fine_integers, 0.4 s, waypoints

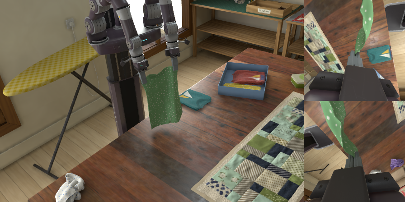R 442 -78 369, 19 6 -98, 98 -10 18, 5. L 456 116 397, 20 -4 -98, -95 25 -20, 2. Base. Camera 1784 -619 1214, -76 33 -56, 45 89 -9
44173,-7825,36879,22533,20480,2719,504,45636,11615,39735,-18342,23750,-2290,190,0,0,0

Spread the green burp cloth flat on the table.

44343,-9052,38939,22677,21524,442,0,45332,12079,39362,-21245,22866,-413,4,9,-7,0
